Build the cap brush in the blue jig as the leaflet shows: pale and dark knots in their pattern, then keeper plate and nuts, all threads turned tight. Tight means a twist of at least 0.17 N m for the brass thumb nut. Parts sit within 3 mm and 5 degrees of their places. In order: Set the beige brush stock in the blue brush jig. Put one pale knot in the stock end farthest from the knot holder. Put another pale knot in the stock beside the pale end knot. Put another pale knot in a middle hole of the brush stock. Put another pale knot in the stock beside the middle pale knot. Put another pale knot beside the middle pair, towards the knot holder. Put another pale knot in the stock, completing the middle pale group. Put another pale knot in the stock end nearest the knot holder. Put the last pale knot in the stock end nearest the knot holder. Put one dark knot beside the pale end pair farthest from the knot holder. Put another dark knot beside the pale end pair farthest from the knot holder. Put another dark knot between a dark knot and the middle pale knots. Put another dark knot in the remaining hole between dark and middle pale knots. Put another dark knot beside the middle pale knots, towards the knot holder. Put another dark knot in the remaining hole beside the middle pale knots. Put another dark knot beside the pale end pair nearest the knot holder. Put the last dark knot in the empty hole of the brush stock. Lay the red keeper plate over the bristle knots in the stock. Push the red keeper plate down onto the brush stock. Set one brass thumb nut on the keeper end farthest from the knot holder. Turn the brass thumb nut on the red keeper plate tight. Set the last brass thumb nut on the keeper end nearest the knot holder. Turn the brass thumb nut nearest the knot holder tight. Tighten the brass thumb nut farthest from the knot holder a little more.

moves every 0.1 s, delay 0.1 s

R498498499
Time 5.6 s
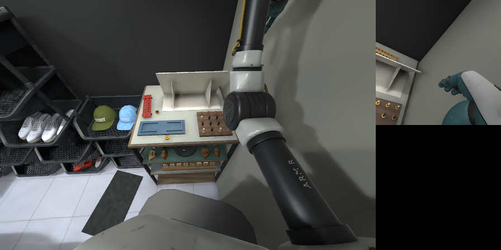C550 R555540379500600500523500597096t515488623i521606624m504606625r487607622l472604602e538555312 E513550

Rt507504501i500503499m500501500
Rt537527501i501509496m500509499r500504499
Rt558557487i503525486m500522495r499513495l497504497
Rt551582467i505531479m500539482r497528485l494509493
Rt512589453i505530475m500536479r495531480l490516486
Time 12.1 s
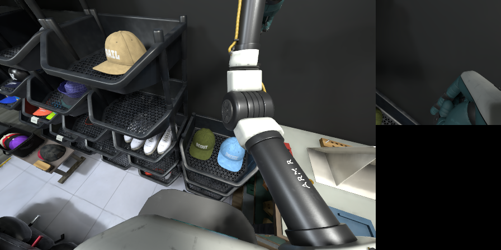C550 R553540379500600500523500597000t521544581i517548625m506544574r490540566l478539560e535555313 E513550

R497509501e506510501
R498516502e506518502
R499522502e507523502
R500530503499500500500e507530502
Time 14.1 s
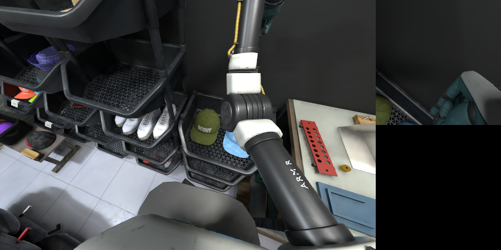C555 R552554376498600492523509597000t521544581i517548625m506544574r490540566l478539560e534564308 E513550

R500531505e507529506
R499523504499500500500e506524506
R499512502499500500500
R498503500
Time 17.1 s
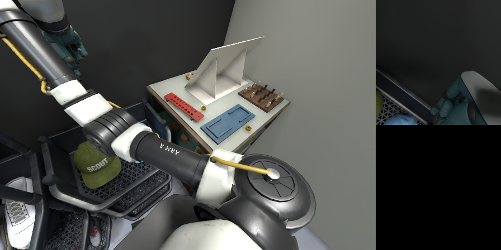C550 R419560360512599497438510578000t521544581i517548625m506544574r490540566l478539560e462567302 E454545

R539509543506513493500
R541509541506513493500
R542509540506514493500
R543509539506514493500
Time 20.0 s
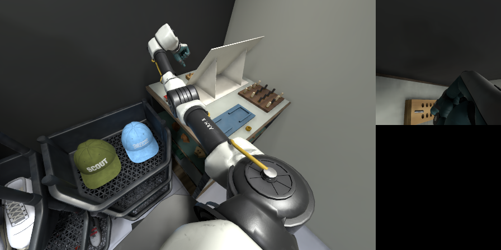C550 R507587443545589512498487599000t521544581i517548625m506544574r490540566l478539560e505570339 E454545

R531524523506500513500
R528521520506500512500
R523517515505500510500
R514511509503500507500
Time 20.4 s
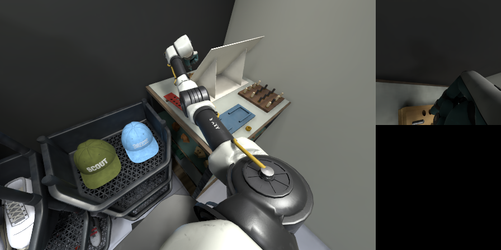C550 R517597453530594518501481598000t521544581i517548625m506544574r490540566l478539560e514571341 E454545

R507504502
hold
hold
hold
R500506495
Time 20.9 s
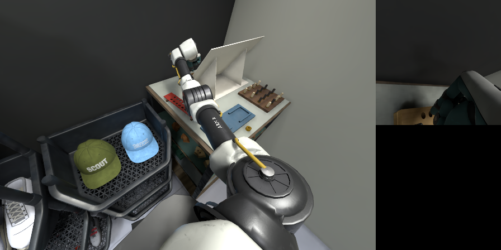C550 R518598454527594519502480598000t521544581i517548625m506544574r490540566l478539560e515570342 E454545

R500512494
R500514494
R501509496
hold
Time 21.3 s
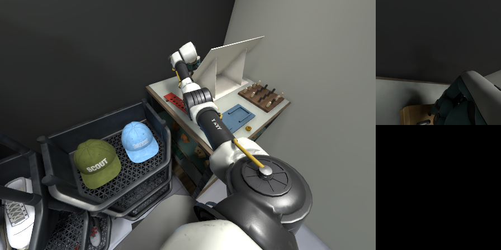C550 R518603454527594519502480598000t521544581i517548625m506544574r490540566l478539560e516574341 E454545

R500500496
R499500495
R497500494
R493500492
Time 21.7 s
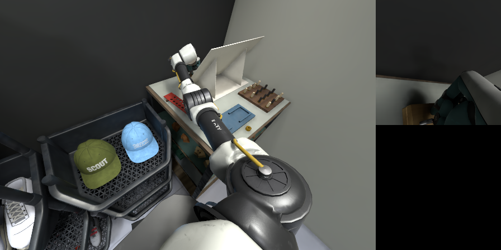C550 R518603454527594519502480598000t521544581i517548625m506544574r490540566l478539560e516574341 E454545

R489500489
R486499487
R485499486i500499499
R485499487
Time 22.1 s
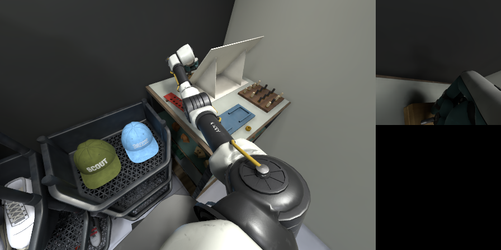C550 R514603451527594519502480598000t521544580i517549625m506544574r490540566l478539560e515579339 E454545

R484500487i500498499
R485499487i499502501
R484499486t501499500i499503501
R484499487i499500500
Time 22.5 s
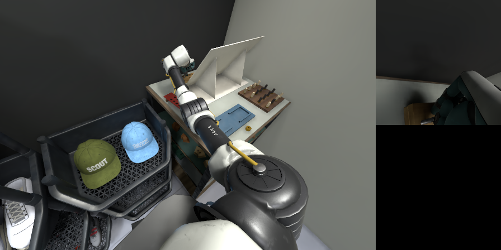C550 R508603446528594519502480598000t521544580i517550625m506544574r490540566l478539560e513583337 E454545

R484500487i500495498
R485500487
R485500487i500498499
R484500487i500498499
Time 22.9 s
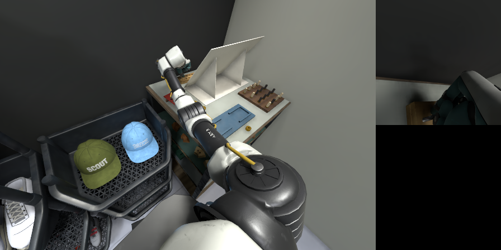C550 R503603442527594519502479598000t521543580i517547624m506544574r490540566l478539560e512586335 E454545

R484500488t500501500
R484501488i500498499
R484500487
R484500487t500501499
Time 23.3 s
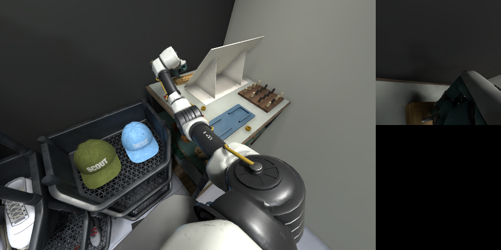C550 R496603438527594519502479598000t521543580i517546624m506544574r490540566l478539560e508589333 E454545

R483500487
R484500488
R484500488t500502499
R484500488
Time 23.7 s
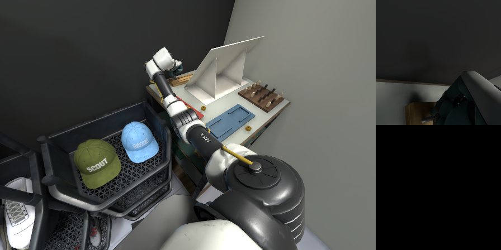C550 R490603433527594519502479598000t521543580i518545624m506544574r490540566l478539560e505591330 E454545

R485500488
R484500487
R485500488
R489500492i499500500
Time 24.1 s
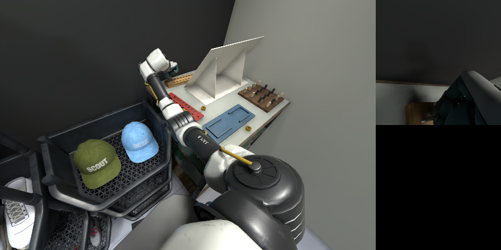C550 R484603429527594519502479598000t521544580i518545624m506544574r490540566l478539560e501592328 E454545

hold
R499497499
R500492499t501501500i499502500
R500485499
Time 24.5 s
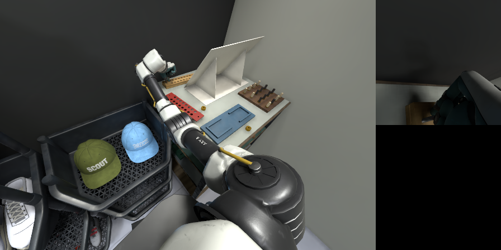C550 R482603428527594519502480598000t521545580i517546624m506544574r490540566l478539560e501592328 E454545

R500480499t500500501
R500485498i500502501
hold
R500498499
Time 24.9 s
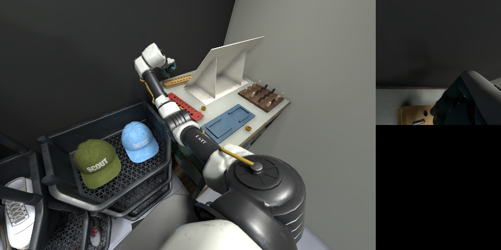C550 R482597428527594519502480598000t521544580i517546624m506544574r490540566l478539560e500590329 E454545

hold
hold
Rt500500502i499503501
Rt499498517i499517504m500501511r500499505l500499501
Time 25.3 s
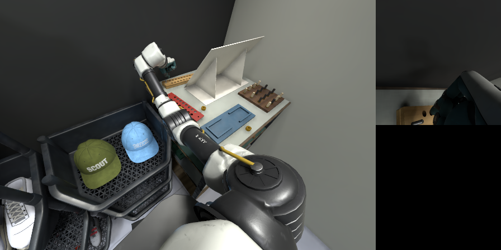C550 R482597428527594519502480598000t521545581i517549625m506544574r490540566l478539560e500589329 E454545

Rt497481537i500533504m499509531r499501524l500497514
Rt495458541i502544501m498537547r498527550l498510538
Rt495447525i504539497m498559538r498554550l494543546
Rt497462508i503525496m499553519r498564529l493565528
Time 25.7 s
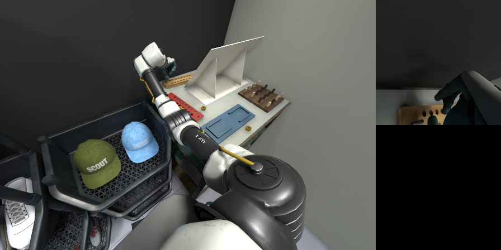C550 R482597428527594519502480598060t516509625i518591628m504575622r488561616l476548598e500589329 E454545

R500499498t499480498i503515496m500529503r500537508l495555505
Rt500492498m500511499r500517498l500527494
Rr500508499l501509496
Rm500502500l500504498
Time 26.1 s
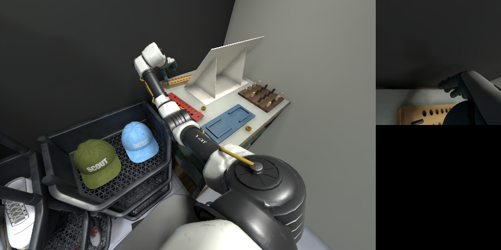C550 R482597428528594519502480598096t515488623i521604625m504606625r488603622l472602603e500590329 E454545

hold
hold
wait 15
R510492502497498502500t500513502i500493501m500492501r500493500l501495503
R519486506494495503500t500516502i500488501m500487501r500488500l501491505
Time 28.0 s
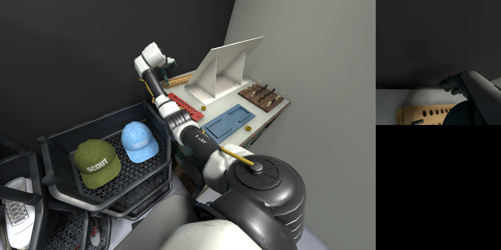C550 R483597428527595518501481598096t515490623i521603625m504605625r488605622l472604603e501589329 E454545

R527480509491492505500t500511501m500488500l501491505
R527481508490489506500t500504500i500494499m500491500r500490499l500492503
R524483507490487506500t500502500i500501499r500496500l500496502
R519487505492485505500t500501500m500500499r500496500
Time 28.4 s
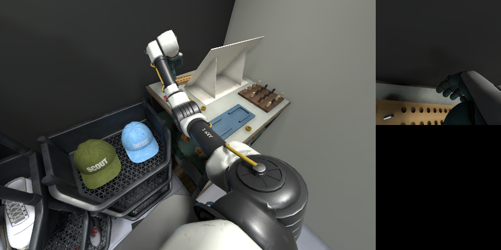C550 R493590432518598509488493599075t515502625i521592626m504591626r488592622l473591609e509582336 E454545

R513492503493484505500t500511500i500497500m500499499
R510496502495483505500t499501500i500497500m500499500r500499500
R507501502496483505500t500509500i500496500m500496500
R506505503496483505500t500496500i500500499m500499501
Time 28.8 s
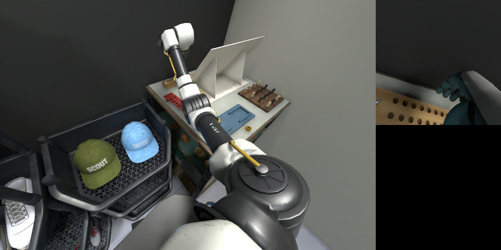C550 R497589433510599504466500594068t515507625i521590626m504590625r488591622l473592608e517578340 E454545

R504510504497484506500
R504513505497485506500i500501500m500501500
R503514503498488506500
R502511502499492505500
